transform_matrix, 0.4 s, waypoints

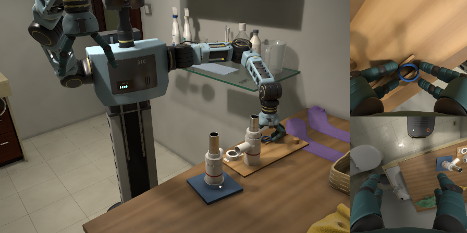R 504 -198 467, 0 0 -100, 0 100 0, 112, tips 19 -66 131, 19 66 131, -19 66 131, -19 -66 131. L 396 469 11, 0 0 -100, -50 -87 0, 35, tips 19 25 110, 19 -26 110, -19 -25 110, -19 25 110. Base. Camera 1313 -256 680, -85 30 -43, 36 93 -6
right matrix: -1.000 0.000 -0.001 0.504 0.000 1.000 -0.001 -0.198 0.001 -0.001 -1.000 0.467; gripper: 0.112; thumb: 0.019 -0.066 0.131; index: 0.019 0.066 0.131; middle: -0.019 0.066 0.131; ring: -0.019 -0.066 0.131
left matrix: 0.866 -0.499 -0.001 0.396 -0.499 -0.866 0.003 0.469 -0.002 -0.002 -1.000 0.011; gripper: 0.035; thumb: 0.019 0.025 0.110; index: 0.019 -0.026 0.110; middle: -0.019 -0.025 0.110; ring: -0.019 0.025 0.110
base: 0.000 0.000 0.000

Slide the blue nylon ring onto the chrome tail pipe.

right matrix: -1.000 0.000 -0.002 0.503 0.000 1.000 0.000 -0.198 0.002 0.000 -1.000 0.467
left matrix: 0.866 -0.500 0.000 0.396 -0.500 -0.866 0.003 0.469 -0.001 -0.002 -1.000 0.011; gripper: 0.026; thumb: 0.019 0.021 0.109; index: 0.019 -0.022 0.109; middle: -0.019 -0.021 0.109; ring: -0.019 0.021 0.109
